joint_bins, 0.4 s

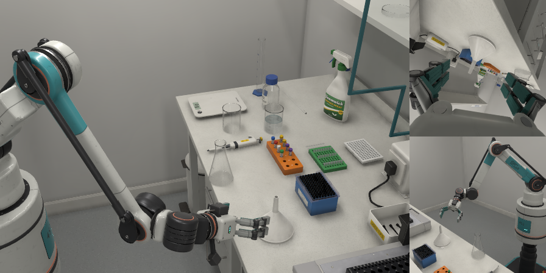R joints 40 49 151 62 72 86, 691 -274 119, 77 45 -45, -58 79 -20, 120. Torso joints 171. Camera 391 -1127 981, 18 81 -56, 97 -24 -3

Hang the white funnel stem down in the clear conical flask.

126 155 144 149 122 163 255 128
